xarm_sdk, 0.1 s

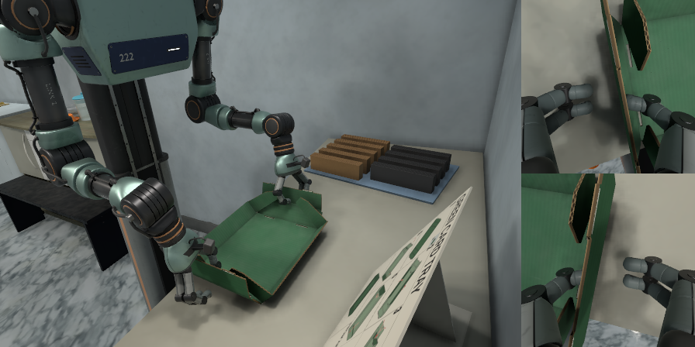R 431 -193 42, 25 23 -94, 35 -93 -14, 33, tips 0 -25 128, 12 25 130, -12 25 129. L 394 189 41, 29 -17 -94, -16 -98 13, 34, tips 0 26 128, 12 -25 130, -12 -25 129. Base. Camera 876 -508 547, -59 68 -43, 78 62 -9
right.set_servo_cartesian([430.6, -193.0, 41.8, -171.7, -18.1, 17.9])
right.set_gripper_position(223)
right.move_thumb(0.0, -25.3, 128.0)
right.move_index(11.5, 24.8, 129.5)
right.move_middle(-11.5, 24.9, 129.4)
left.set_servo_cartesian([394.4, 189.1, 40.7, 172.1, -18.2, -6.9])
left.set_gripper_position(228)
left.move_thumb(0.0, 25.8, 127.9)
left.move_index(11.5, -24.9, 129.5)
left.move_middle(-11.5, -25.3, 129.2)
base.move(0.0, 0.0, 0.0)

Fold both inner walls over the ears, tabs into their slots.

right.set_servo_cartesian([433.3, -204.4, 31.5, -171.8, -18.2, 17.8])
right.set_gripper_position(197)
right.move_thumb(0.0, -24.8, 127.7)
right.move_index(11.5, 23.1, 129.6)
right.move_middle(-11.5, 23.2, 129.5)
left.set_servo_cartesian([395.5, 201.9, 31.2, 172.1, -18.4, -6.9])
left.set_gripper_position(177)
left.move_thumb(0.0, 20.7, 126.6)
left.move_index(11.5, -19.7, 128.2)
left.move_middle(-11.5, -20.0, 127.9)
base.move(0.0, -0.1, 0.0)
